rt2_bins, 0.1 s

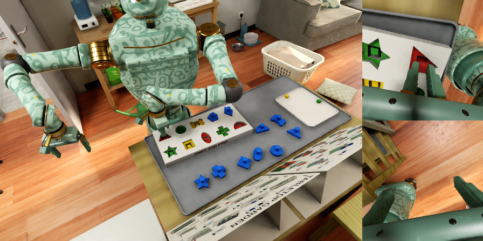R 439 -399 121, 0 0 -100, 1 -100 0, 110. L 377 -39 66, -1 0 -100, -98 -22 1, 15. Base. Camera 1004 6 789, -68 5 -73, 17 98 -9

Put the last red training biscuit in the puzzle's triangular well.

0 128 128 128 128 128 128 0 128 128 125 128 128 128 224 128 128 128
